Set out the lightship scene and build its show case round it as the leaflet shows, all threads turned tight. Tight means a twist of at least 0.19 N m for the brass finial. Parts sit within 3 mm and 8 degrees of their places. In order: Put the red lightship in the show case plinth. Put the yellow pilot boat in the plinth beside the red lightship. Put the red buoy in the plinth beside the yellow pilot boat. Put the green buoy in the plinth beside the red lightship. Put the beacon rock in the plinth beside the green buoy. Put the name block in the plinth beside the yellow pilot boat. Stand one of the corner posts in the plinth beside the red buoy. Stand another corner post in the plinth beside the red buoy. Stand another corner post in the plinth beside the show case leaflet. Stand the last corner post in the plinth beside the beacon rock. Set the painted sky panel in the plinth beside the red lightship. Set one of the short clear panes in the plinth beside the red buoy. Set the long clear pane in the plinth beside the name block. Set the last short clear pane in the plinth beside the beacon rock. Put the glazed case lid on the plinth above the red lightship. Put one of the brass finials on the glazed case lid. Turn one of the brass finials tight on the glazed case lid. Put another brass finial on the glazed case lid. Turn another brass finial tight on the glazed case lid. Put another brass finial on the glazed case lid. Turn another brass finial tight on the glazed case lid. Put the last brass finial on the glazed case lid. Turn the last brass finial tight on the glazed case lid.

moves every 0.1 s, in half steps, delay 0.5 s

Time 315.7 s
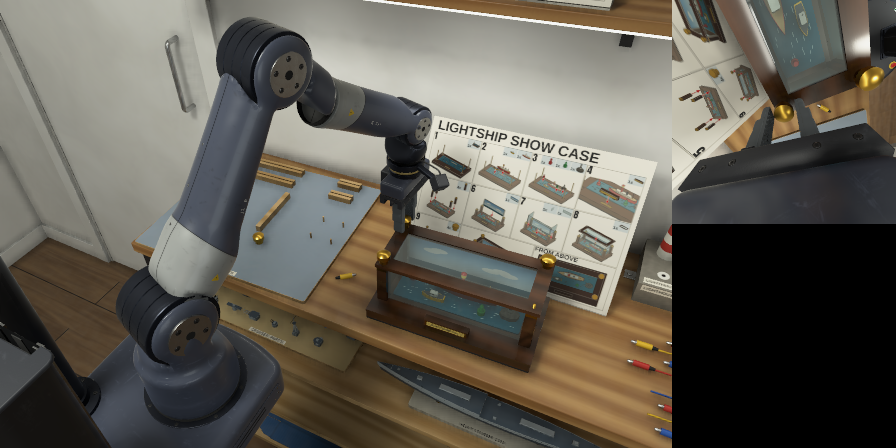C542 R521690455500600500454500411033e472580410

R498498499499384502500
R498500499500386500500
R499500497500386500500
R501498498500384500500
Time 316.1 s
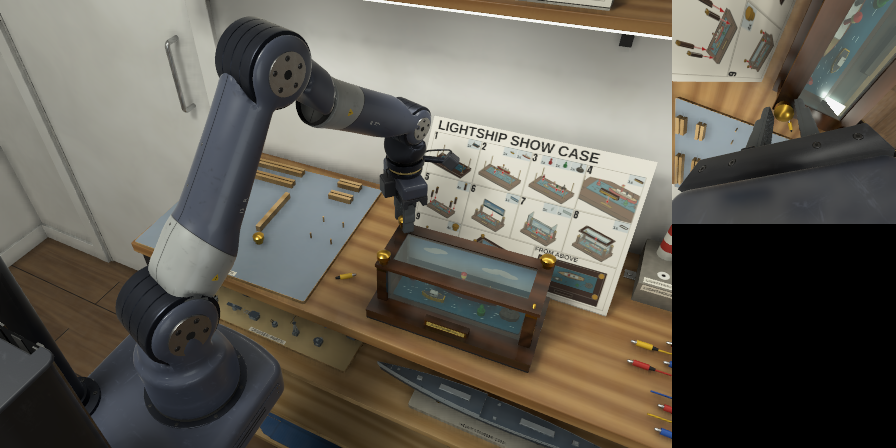C542 R521690455500600500538500407033e472580409

R501498498500384500500
R498498499500384500500
R498500499500386500500
R498500499500386500500
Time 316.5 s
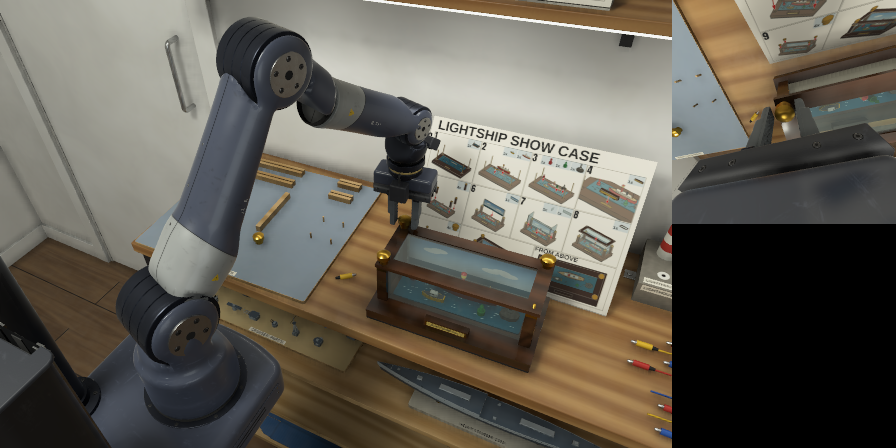C542 R521690455499600500591501459033e472580410

R499498497500386500500
R499498497502386501500
R501498498502390501500
R500500500500414500500
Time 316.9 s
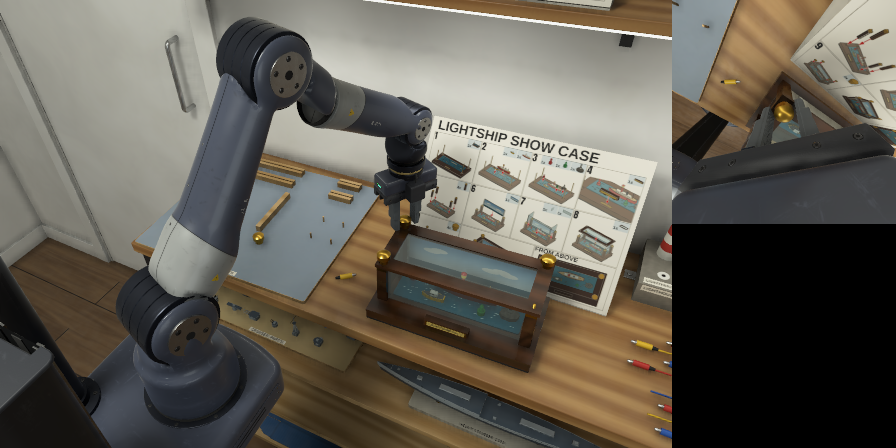C542 R521690455499600500584501554033e472580410

R498500499500440500467
R498498499500468500500
hold
hold
